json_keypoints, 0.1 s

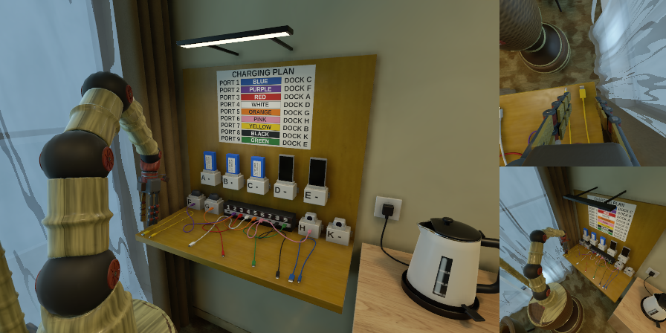R 485 349 66, -17 2 -98, 13 99 0, 50. Base. Camera -181 -457 552, 87 42 -26, 43 -90 0
{"arm": {"points": [506.4, 345.9, 184.2, 480.9, 314.0, 66.0, 489.9, 383.7, 66.1]}, "base": [0.0, 0.0, 0.000]}

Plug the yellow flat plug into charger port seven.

{"arm": {"points": [508.7, 346.0, 173.1, 483.4, 313.7, 55.0, 491.7, 383.5, 55.1]}}
